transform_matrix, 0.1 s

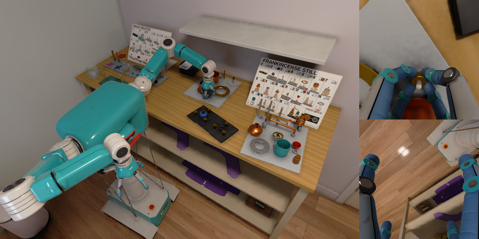R 354 -223 1030, 0 0 -100, 0 100 0, 126, tips 0 -73 123, 72 0 123, 0 72 123, -72 0 123. L 348 551 889, 0 0 -100, 1 -100 0, 15, tips 0 14 123, 14 0 123, 0 -15 123, -15 0 123. Base. Camera 795 -503 1798, -39 60 -70, 87 48 -8
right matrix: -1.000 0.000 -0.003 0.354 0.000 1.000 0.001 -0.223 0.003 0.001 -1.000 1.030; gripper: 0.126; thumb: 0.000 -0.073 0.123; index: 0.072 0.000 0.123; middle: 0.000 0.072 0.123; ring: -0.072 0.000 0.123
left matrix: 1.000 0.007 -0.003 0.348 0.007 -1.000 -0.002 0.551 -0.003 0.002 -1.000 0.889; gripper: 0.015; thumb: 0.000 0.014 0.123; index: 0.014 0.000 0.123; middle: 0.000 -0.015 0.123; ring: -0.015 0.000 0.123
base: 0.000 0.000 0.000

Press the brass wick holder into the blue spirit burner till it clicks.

right matrix: -1.000 0.000 -0.002 0.354 0.000 1.000 0.001 -0.223 0.002 0.001 -1.000 1.030
left matrix: 1.000 0.007 -0.003 0.348 0.007 -1.000 -0.002 0.551 -0.003 0.002 -1.000 0.888; gripper: 0.000; thumb: 0.000 -0.010 0.109; index: -0.015 0.000 0.102; middle: 0.000 0.014 0.103; ring: 0.015 0.000 0.102
